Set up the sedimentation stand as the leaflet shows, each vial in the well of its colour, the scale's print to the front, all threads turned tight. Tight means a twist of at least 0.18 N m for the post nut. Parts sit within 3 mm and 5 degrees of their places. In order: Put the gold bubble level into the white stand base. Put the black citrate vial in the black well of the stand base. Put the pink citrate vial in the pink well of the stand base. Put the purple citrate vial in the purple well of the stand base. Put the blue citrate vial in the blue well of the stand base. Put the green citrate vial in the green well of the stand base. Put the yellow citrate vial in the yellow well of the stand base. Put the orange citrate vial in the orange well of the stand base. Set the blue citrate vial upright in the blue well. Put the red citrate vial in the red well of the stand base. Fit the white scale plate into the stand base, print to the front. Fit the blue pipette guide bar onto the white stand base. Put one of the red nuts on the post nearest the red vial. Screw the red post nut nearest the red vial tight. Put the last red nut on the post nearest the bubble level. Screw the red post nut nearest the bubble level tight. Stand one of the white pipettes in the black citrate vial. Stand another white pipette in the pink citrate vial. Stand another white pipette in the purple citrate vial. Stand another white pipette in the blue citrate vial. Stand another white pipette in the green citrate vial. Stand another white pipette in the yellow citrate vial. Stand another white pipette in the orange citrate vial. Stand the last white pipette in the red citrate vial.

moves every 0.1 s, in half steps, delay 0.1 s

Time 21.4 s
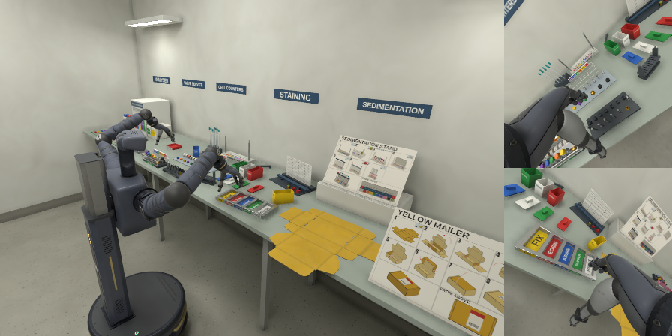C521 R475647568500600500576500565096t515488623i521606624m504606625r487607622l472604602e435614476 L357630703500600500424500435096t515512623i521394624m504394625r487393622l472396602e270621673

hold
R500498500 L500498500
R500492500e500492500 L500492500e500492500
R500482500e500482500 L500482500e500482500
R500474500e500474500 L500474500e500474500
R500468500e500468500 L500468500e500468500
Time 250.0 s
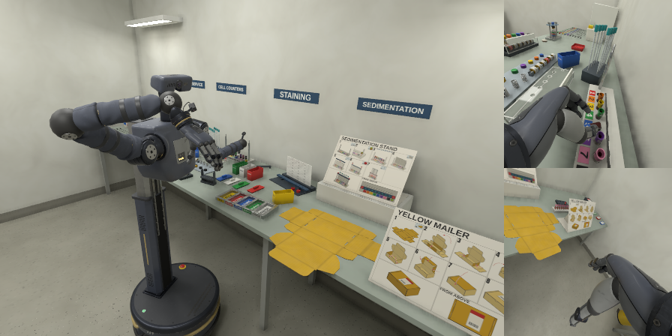C521 R461581471500600500594500466096t515488623i521606624m504606625r487607622l472604602e361547460 L472674793522569569595500469015t515474625i515432626m506456574r490460566l478461559e436649688

L498530496
L496538494
L498536496
L500530498
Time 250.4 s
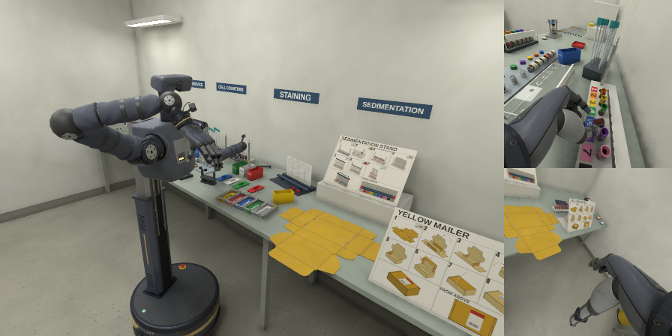C521 R461581471500600500594500466096t515488623i521606624m504606625r487607622l472604602e361547460 L471681792522569569595500469015t515474625i515432626m506456574r490460566l478461559e437651687

L500524500
L500516500
hold
hold
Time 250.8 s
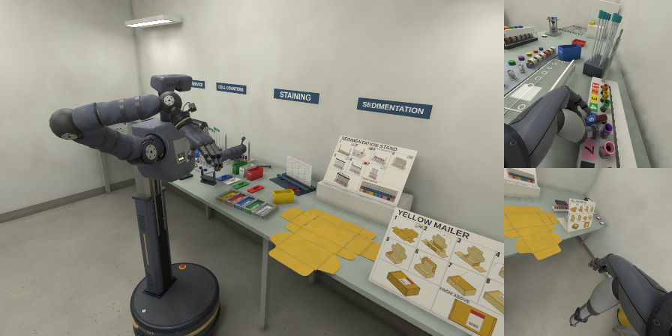C521 R461581470500600500594500466096t515488623i521606624m504606625r487607622l472604602e361547460 L471684792522569569595500469015t516474625i515433626m506456574r490460566l478461559e437651687

L500508500t498499500
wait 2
Lt498499499
Lt497499499
Lt498494500i500505500
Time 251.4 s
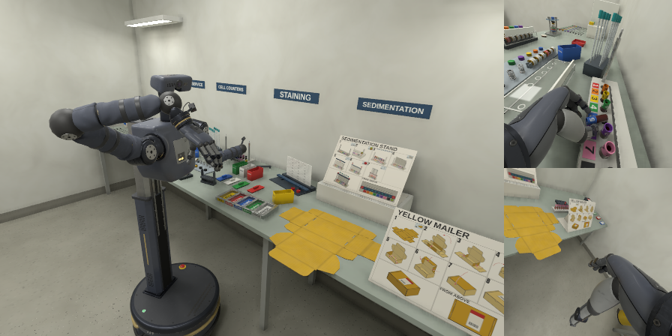C521 R461581470500600500594500466096t515488623i521606624m504606625r487607622l472604602e361547460 L471684792522569569595500469014t516474624i515433626m506456574r490460566l478461559e437651687

L500504498t499496500
L502502498t499495500i500506500
Lt499495500i500506500
L502502500i501506500
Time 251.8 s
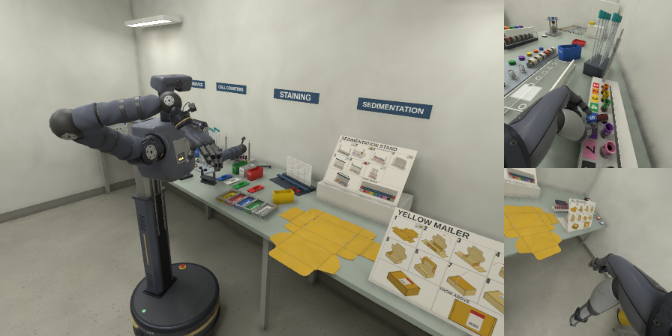C521 R461581471500600500594500466096t515488623i521606624m504606625r487607622l472604602e361547460 L472683792522569569595500469006t516468625i515438626m506456574r490460566l478461559e437651686

L502502500t499495500i501507500
Lt499497499i500506498
Lt500493497i501509496m500500498r500500498l501500499
Lt500488496i502513495m500500497r500500497l501500497
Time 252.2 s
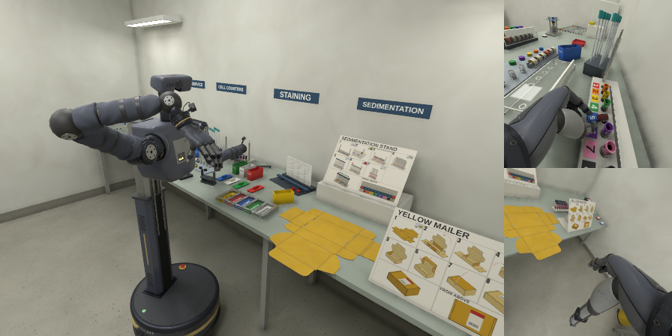C521 R461581471500600500594500466096t515488623i521606624m504606625r487607622l472604602e361547460 L472683792522569569595500469004t516468625i516441626m506456573r490460566l479461559e437651686

Lt500487496m500500497r500500497
L500498500t500489497i502510497m500500497r500500497l501500497
L500492500t500488496i502511496m500500497r500500497
L500482502t500491497i501508497m500500497r500500497l500500498
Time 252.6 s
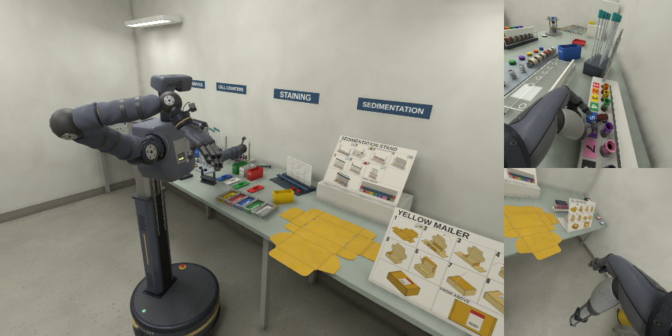C521 R461581471500600500594500466096t515488623i521606624m504606625r487607622l472604602e361547460 L472683792522569568595500469004t516467624i516441626m506456569r490460562l479461555e437651686

L500470502t500494498i500505498m500500497r500500497l500500498
L500464500m500500497r500499498l500499498
L500462500i501505499l500499499
L500470500r500498500l500499500
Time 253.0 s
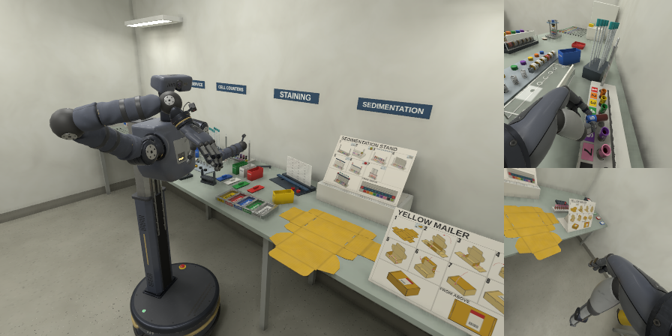C521 R461581471500600500594500466096t515488623i521606624m504606625r487607622l472604602e361547460 L472676792522569569595500469004t516467624i516440626m507456566r490460559l479460553e437651687

L500482500
hold
hold
Lt501495499i501506498m500500501
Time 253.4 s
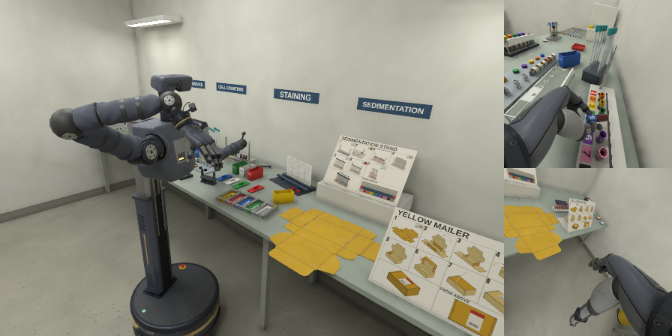C521 R461581471500600500594500466096t515488623i521606624m504606625r487607622l472604602e361547460 L472674792522569569595500469004t515467624i516440626m507456566r490458559l479459553e437650687

hold
hold
hold
L500484500e493496507
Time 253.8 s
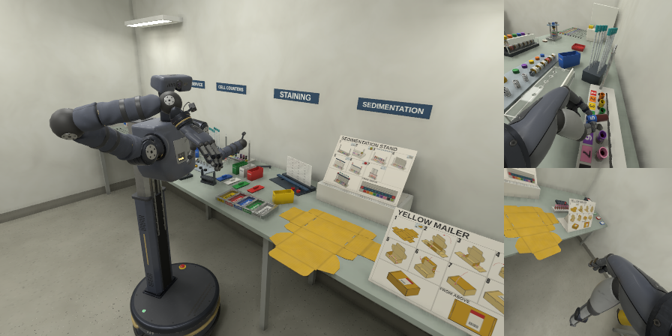C521 R461581471500600500594500466096t515488623i521606624m504606625r487607622l472604602e361547460 L472674792522569569595500469005t516468624i516441626m507456567r490458559l479459553e437650687

L500468500498502500500
L498458498497510508500
L498456498497518516500
L498454498498524522500
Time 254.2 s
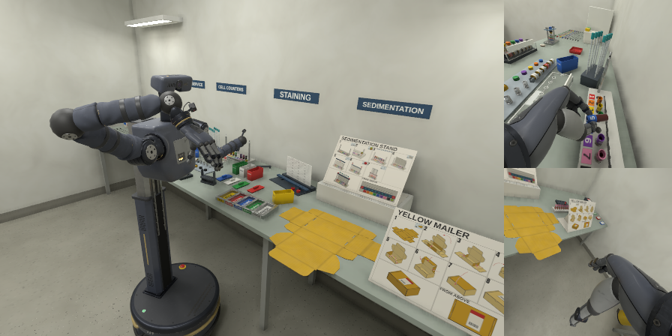C521 R461581471500600500594500466096t515488623i521606624m504606625r487607622l472604602e361548460 L472666791523572566592505462005t516468624i516441626m507456567r490458559l479459553e434649689

L500454498496526524500
L498458496496526524500
L498460496496526524500
L498462496496526524500e465484515
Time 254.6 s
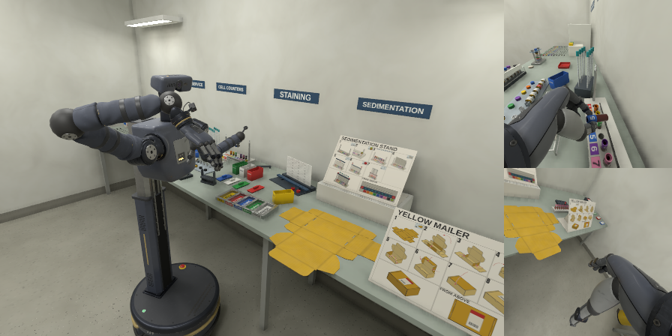C521 R461581471500600500594500466096t515488623i521606624m504606625r487607622l472604602e361548460 L471657790521578559581520445005t516468624i516441626m507456567r490458559l479459553e427647692

L498462496496528524500
L498464498496528524500
L500466498496526524500
L502464500496526524500
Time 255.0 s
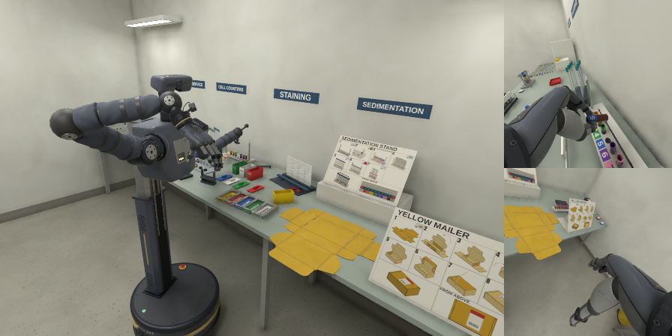C521 R461581471500600500594500466096t515488623i521606624m504606625r487607622l472604602e361547460 L471649790518583553563531429005t516468624i516441626m507456567r490458559l479459553e421643695

L502466504496526524500
L503468508496528524500
L503472512496528524500t502493499i500505499
L506476518496526524500e486464523
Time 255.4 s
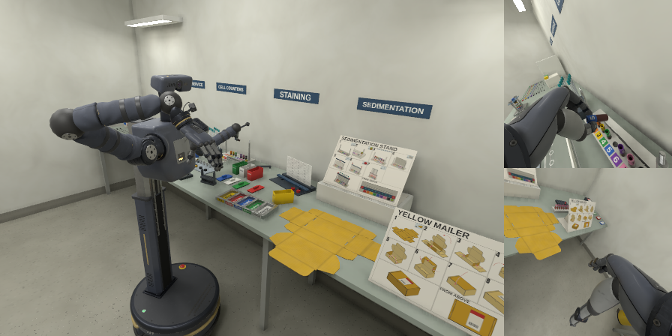C521 R461581471500600500594500466096t515488623i521606624m504606625r487607622l472604602e361547460 L471643791512588547541539417004t516467624i516441626m507456567r490458559l479459553e417638699

L510482523496526524500
L512490527496526524500
L512498527496526524500t500495498
L512506527496528524500
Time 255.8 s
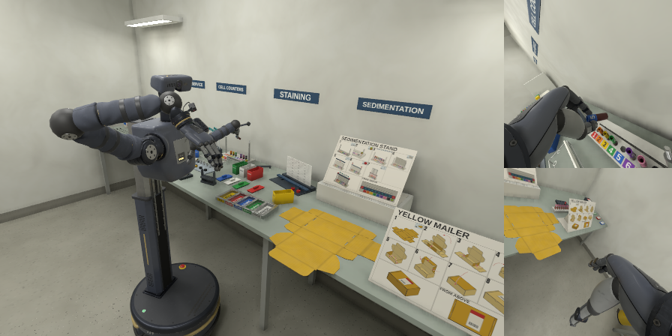C521 R461581471500600500594500466096t515488623i521606624m504606625r487607622l472604602e361548460 L473641796504591542517541410004t517466625i515440626m507456567r490458559l479459553e416631703

L510512525496528524500
L510518521496526524500i501507498
L509522517496526524500t499493498i501508497
L509526511496528524500t499495499i501506498
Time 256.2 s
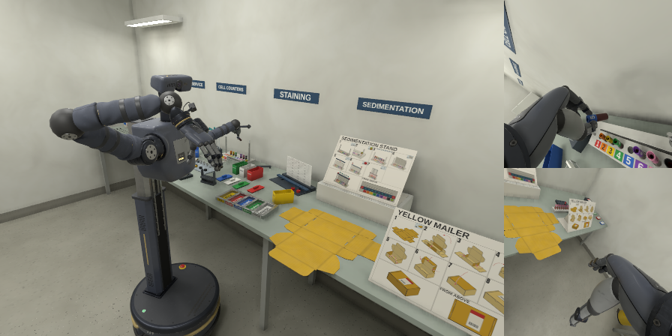C521 R461581471500600500594500466096t515488623i521606624m504606625r487607622l472604602e361548460 L475644800496592539494539408004t517467624i516440626m507456567r490458559l479459553e416627705

L506530505496528524500
L504532502496526524500
L504532500496526524500e504502500
L504532498496528524500e504504500
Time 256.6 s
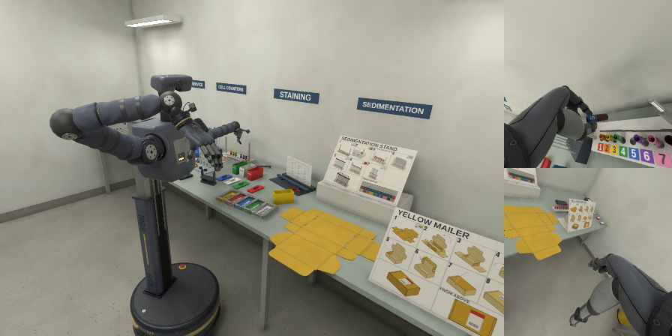C521 R461581471500600500594500466096t515488623i521606624m504606625r487607622l472604602e361547460 L476651802485591538466531411004t516467625i516441626m507456567r490458559l479459553e416624707

R500500500 L504534496496528524500
L502536496496526524500
L502536496494526525500e502498500
L502540496494526525500e508508495
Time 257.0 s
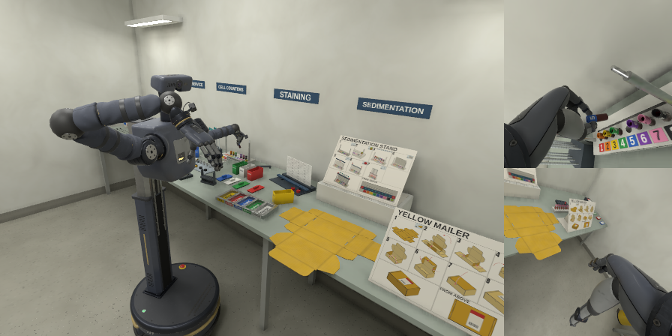C521 R461581471500600500594500466096t515488623i521606624m504606625r487607622l472604602e361548460 L476659801476589539444520420004t516467625i516441626m507456567r490458559l479459553e416623707

L502542496496528522500
L502544496496526522500
L500544496496524522500
L502542496497516516500
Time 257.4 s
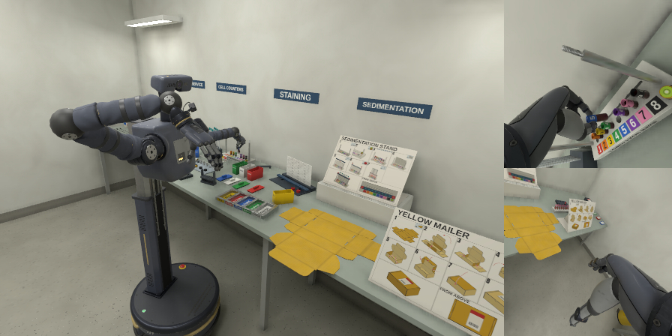C521 R461581471500600500594500466096t515488623i521606624m504606625r487607622l472604602e361548460 L477668800468585541427506432004t516467625i516441626m507456567r490458559l479459553e418623707

L500538498499508508500
L502524500498504502500
L500510500
hold
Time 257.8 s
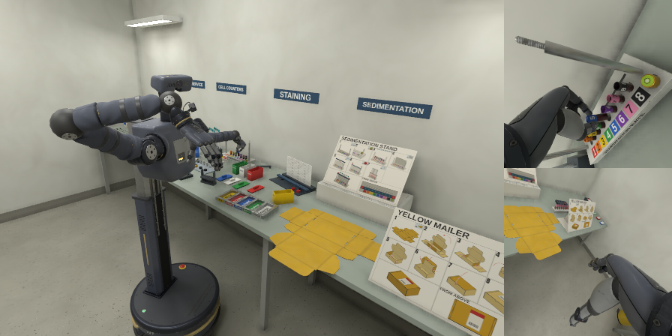C521 R461581471500600500594500466096t515488623i521606624m504606625r487607622l472604602e361548460 L477674800467585542424502435004t516467625i516441626m507456567r490458559l479459553e420624707

hold
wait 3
L500506500502500504500
L500510500505500508500
L502514500504500506500
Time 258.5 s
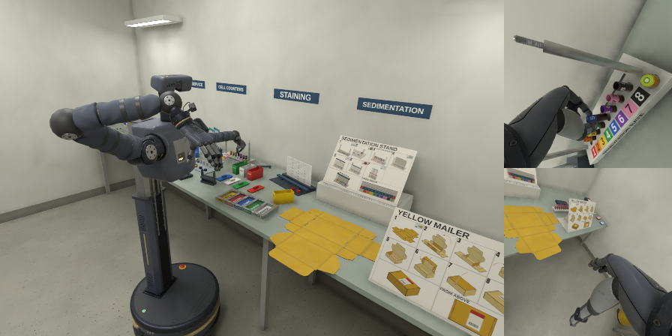C521 R461581471500600500594500466096t515488623i521606624m504606625r487607622l472604602e361548460 L476675800465584543424502435004t516467625i516441626m507456567r490458559l479459553e420624707

L502520500
L500522500
L498522500t502493498
L498516500t503492498i501507498
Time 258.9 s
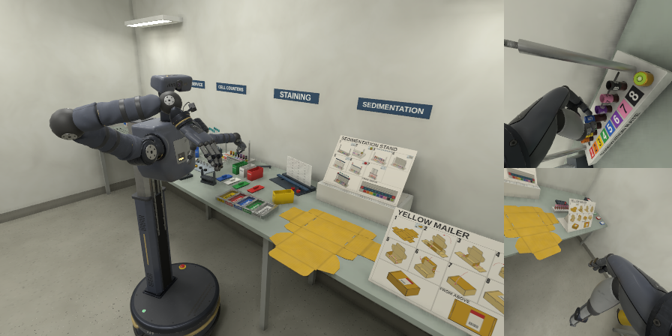C521 R461581471500600500594500466096t515488623i521606624m504606625r487607622l472604602e361548460 L477678800464582544424501435003t515466624i516441626m507456567r490458559l479459553e421626706

L500508500t500494498i501508498m500500499r500500499l500500499
Lt499499499i500503499
Lt499500500
hold
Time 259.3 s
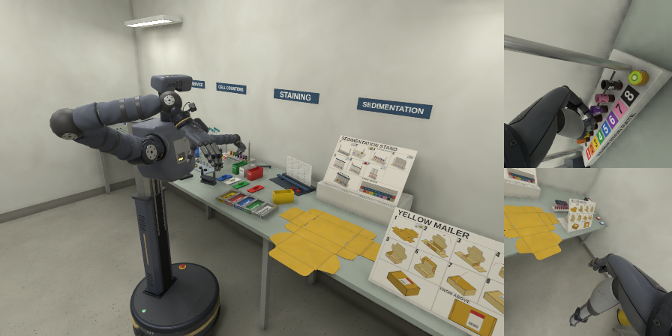C521 R461581471500600500594500466096t515488623i521606624m504606625r487607622l472604602e361548460 L477680800464582544424501435000t516461622i517447624m507456566r490458558l478459553e422626706

hold
Li500502500
Lt499498500m500500499
hold
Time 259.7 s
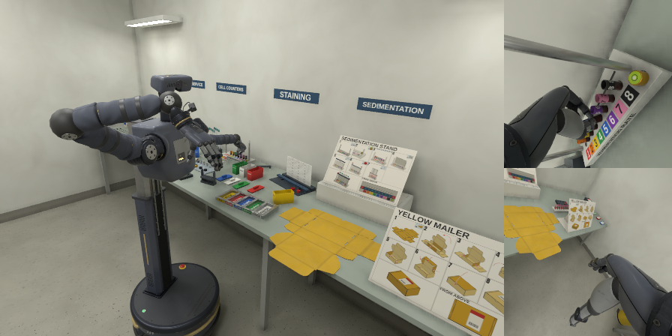C521 R461581471500600500594500466096t515488623i521606624m504606625r487607622l472604602e361548460 L477680800464582544424501435000t516461623i517447624m507456566r490458558l478459553e422626706

Lt500497499i501503499
hold
Lt500501500i500499500m500500502r500500501l501500501
Lt499509501i498491501m500501505r500500502l500500503
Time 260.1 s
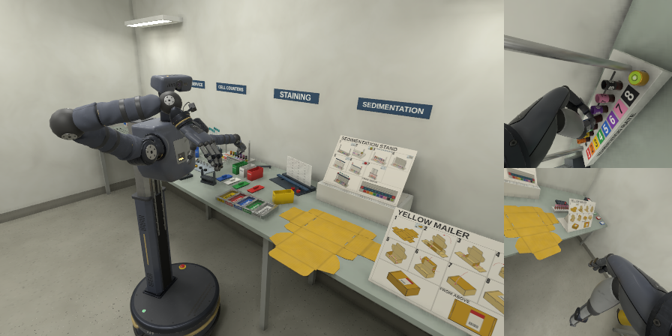C521 R461581471500600500594500466096t515488623i521606624m504606625r487607622l472604602e361548460 L477680800464582544424501435000t516461623i517447624m507456565r490458559l479459553e422626706

Lt499513501i498485501r500501507l500501503
Lm500500502l501503504
Lm500500502r500501505l501502503
L500500500
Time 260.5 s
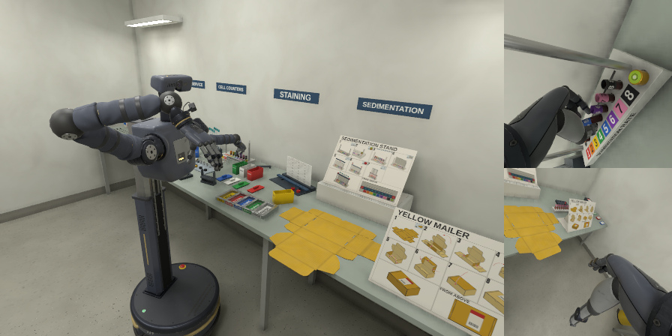C521 R461581471500600500594500466096t515488623i521606624m504606625r487607622l472604602e361548460 L476680800464582544424501435013t515473624i515433625m507456570r490460565l479462557e422626706

Lm500500502l500500501
Lm500500502l500500501
Lm499500502
Lm499500502l500499501
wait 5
L500498502496498498500
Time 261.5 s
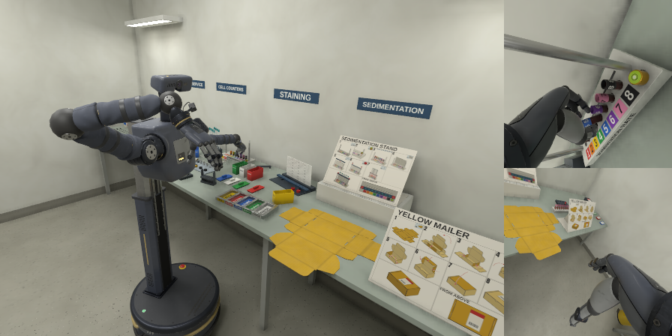C521 R461581471500600500594500466096t515488623i521606624m504606625r487607622l472604602e361548460 L476680800464582544424501435015t515474624i515432625m506457574r490460566l479461559e422626706

L498498502492498495500
L494496504487496487500
L493496507483496483500
L493496507478494480500
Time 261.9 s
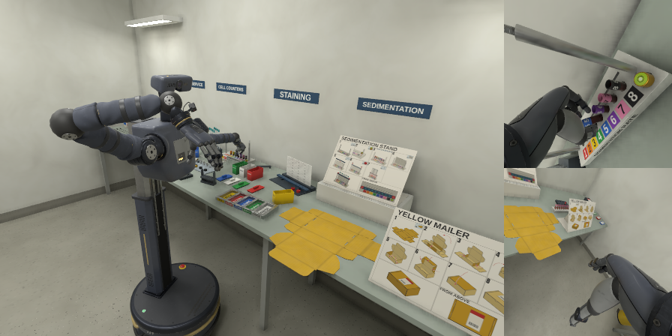C521 R461581471500600500594500466096t515488623i521606624m504606625r487607622l472604602e361548460 L476679801470589535426501433015t515474624i515432625m506457574r490460566l479461559e423625707

L493494509476494478500
L491494509476494478500
L491496509476494478500
L491496509476494478500
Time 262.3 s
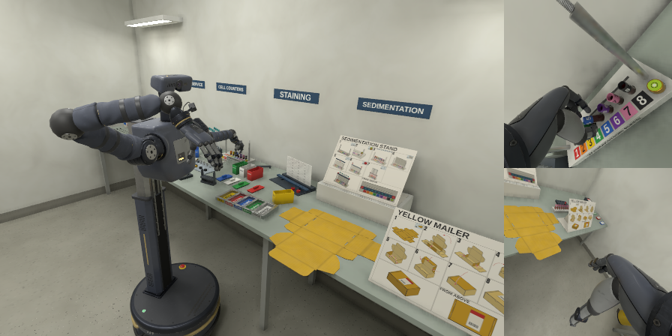C521 R461581471500600500594500466096t515488623i521606624m504606625r487607622l472604602e361548460 L474679802484597517429501429015t515474624i515432625m506457574r490460566l479461559e428622708

L493496507478496480500
L496498504483496485500
L496498500487496489500e563444511
L496498498494498495500
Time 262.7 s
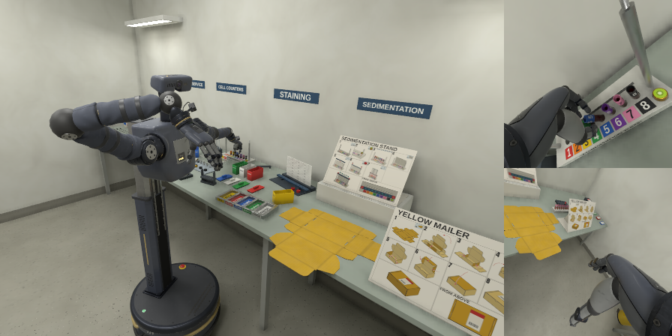C521 R461581471500600500594500466096t515488623i521606624m504606625r487607622l472604602e361548460 L474678802495600504431500427015t515474624i515432625m506457574r490460566l479461559e436616710

hold
L496500500
L498498500500500500500
L500500500
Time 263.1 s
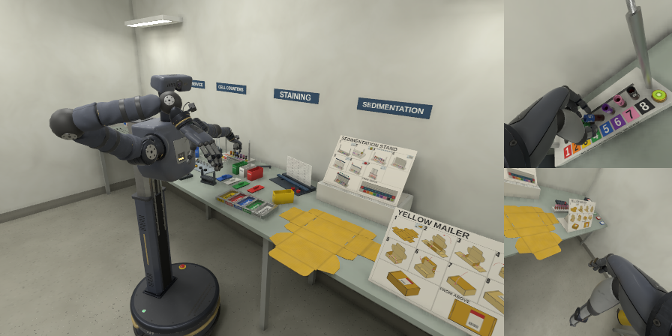C521 R461581471500600500594500466096t515488623i521606624m504606625r487607622l472604602e361547460 L473678802497600502431500427015t515474624i515432625m506457574r490460566l479461559e440611710

hold
hold
hold
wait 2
Lt500497500i500504500
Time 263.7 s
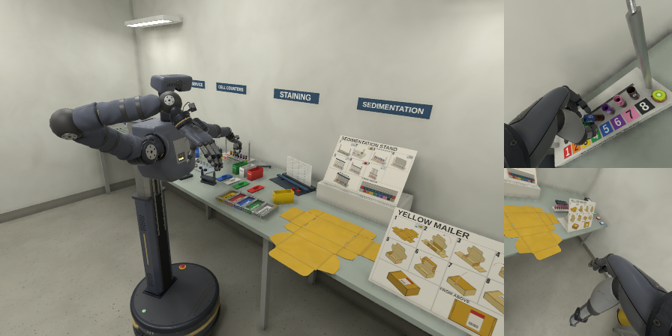C521 R461581471500600500594500466096t515488623i521606624m504606625r487607622l472604602e361547460 L474678802497600502431500427014t515474624i515432625m506457574r490460566l479461559e440611710

Lt500496500i500505500
Li500505500
Lt500497500i500505500
Lt500497500i500505500
Li501505500
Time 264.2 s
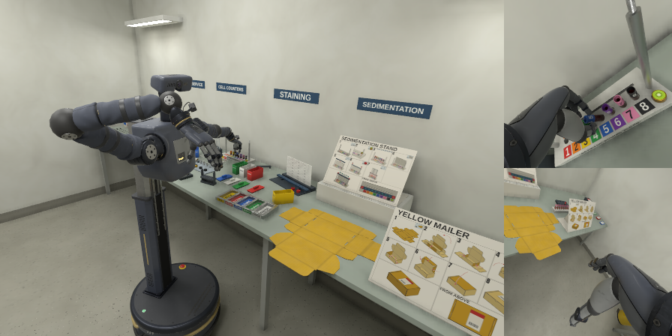C521 R461581471500600500594500466096t515488623i521606624m504606625r487607622l472604602e361547460 L474678802497600502431500427007t515469624i516439626m506457574r490460566l479461559e440611710

Lt500497500i501506500
Lt500499500i500501500
L498500502502500504500t500499500i500499500e486514495
L500500502507500507500t500501500i499498500
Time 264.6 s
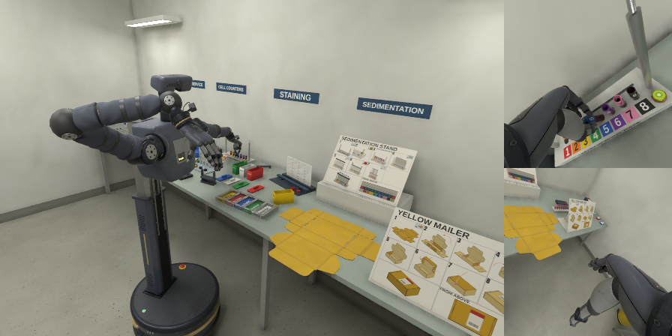C521 R461581471500600500594500466096t515488623i521606624m504606625r487607622l472604602e361547460 L474678802497600503431500427005t515469624i516441626m506457574r490460566l479461559e439612710

L500502500511500511500t500502500i499497500
L500502500515500515500t500504500i499496500
L502500500513500515500i500496500
L504500500511500511500t500501500i500495500
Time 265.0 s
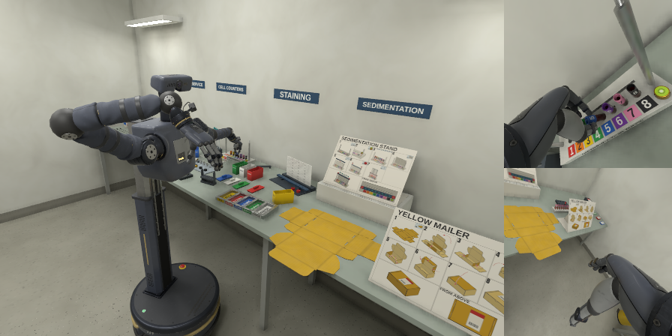C521 R461581471500600500594500466096t515488623i521606624m504606625r487607622l472604602e361547460 L473678803487599511432500427010t515472624i515438626m506456574r490460566l479461559e431620709

L502500502506500505500
Li500497499
hold
Lt500501500
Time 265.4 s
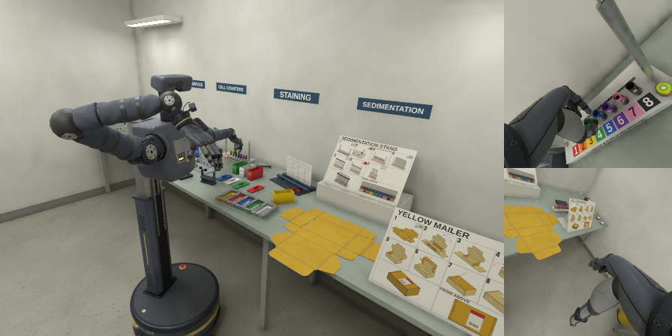C521 R461581471500600500594500466096t515488623i521606624m504606625r487607622l472604602e361547460 L473678803484597515432500427012t515472624i516434625m506456574r490460566l479461559e430620709

hold
hold
hold
hold
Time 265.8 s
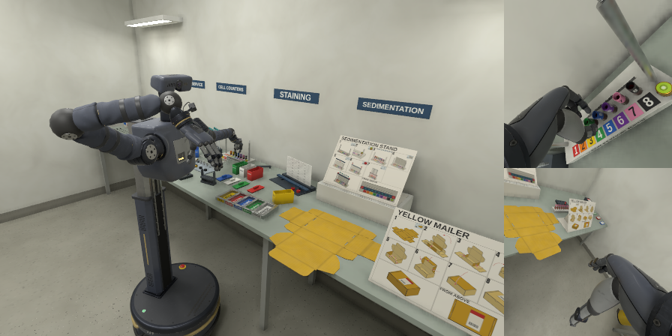C521 R461581471500600500594500466096t515488623i521606624m504606625r487607622l472604602e361547460 L473678803484598515432500427013t515473624i516433625m506456574r490460566l479461559e430620709

hold
hold
hold
L500482500
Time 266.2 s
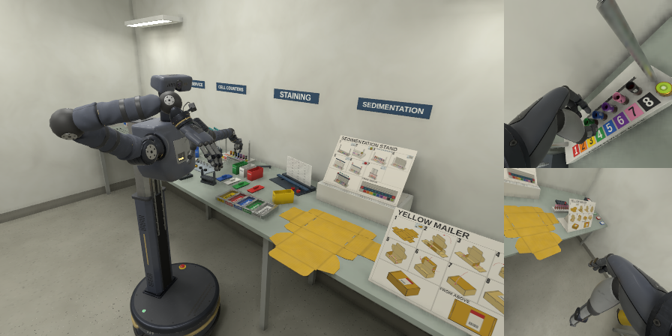C521 R461581471500600500594500466096t515488623i521606624m504606625r487607622l472604602e361547460 L473678803484598515432500427013t515473624i516433625m506456574r490460566l479461559e430620709

L500464498502502500500
L501446490502506500500
L502436480502510500500
L510428455504520500500
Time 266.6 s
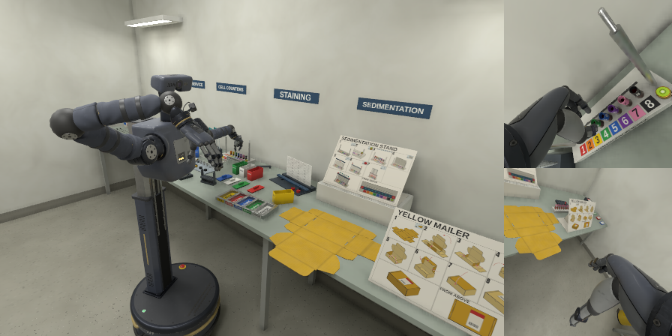C521 R461581471500600500594500466096t515488623i521606624m504606625r487607622l472604602e361547460 L474668801485597517429501430013t515473624i516433625m506456574r490460566l479461559e423619709

L516430430506530499500e434530482
L521436416508534499500e442538477
L527446411508536499500
L529456411508538499500
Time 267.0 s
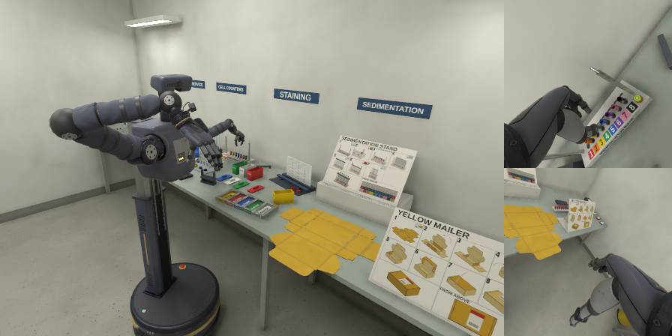C521 R461581471500600500594500466096t515488623i521606624m504606625r487607622l472604602e361547460 L479654785490596526414505449013t515473624i516433625m506457574r490460566l479461559e410626705

L531464415508538499500e480532478
L533470417508538499500e492534479
L537474419508538499500i499500500
L539478418508540499500
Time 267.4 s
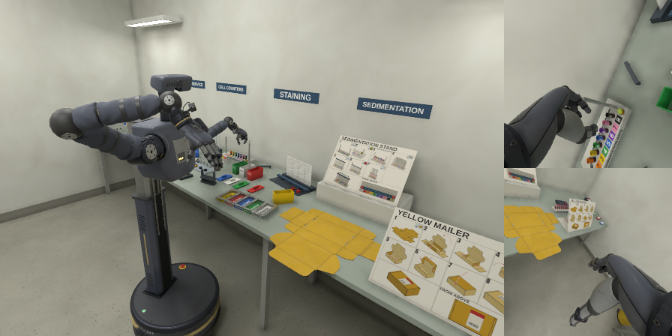C521 R461581471500600500594500466096t515488623i521606624m504606625r487607622l472604602e361547460 L486646767499594535403508475013t515473624i516433625m506457574r490460566l479461559e406631701

L541480418506540499500
L545482418506538499500
L549486418508538499500
L555488415508538499500
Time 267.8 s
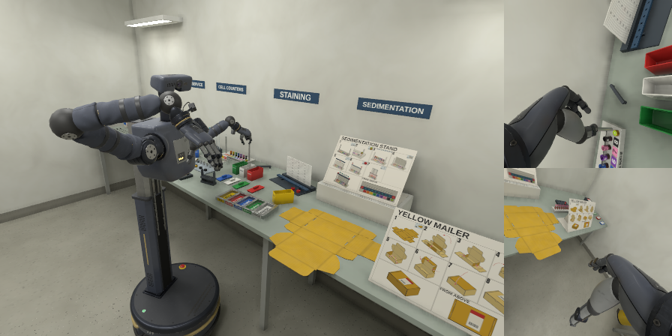C521 R461581471500600500594500466096t515488623i521606624m504606625r487607622l472604602e361547460 L496643750509591540400508504013t515473624i515433625m506457574r490460566l479461559e405632700

L559488413508536499500
L561490417506534499500
L560494423504528500500
L547496442504520500500
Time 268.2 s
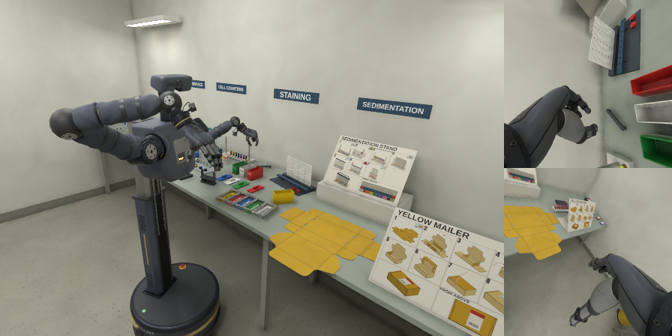C521 R461581471500600500594500466096t515488623i521606624m504606625r487607622l472604602e361547460 L509640732519589541404508528013t515473624i515433625m506457574r490460566l479461559e409632701

L531496461502512498500
L514498481500506498500
hold
L500500502
